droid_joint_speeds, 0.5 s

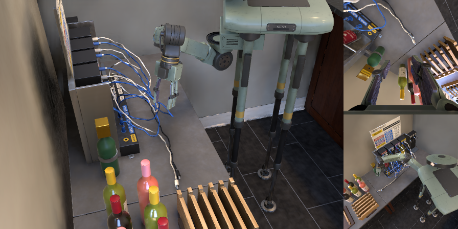R joints -33 120 -73 65 100 -105 38, 431 565 1128, 15 24 -96, -91 42 -4, 52. Torso joints 581. Base. Camera 268 1637 1924, 10 -78 -62, -99 -10 -3

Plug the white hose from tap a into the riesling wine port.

[-0.35, -0.24, -0.27, -0.21, -0.07, 0.10, -0.48, 0.57, -0.003, 0.000, 0.000, 0.000]
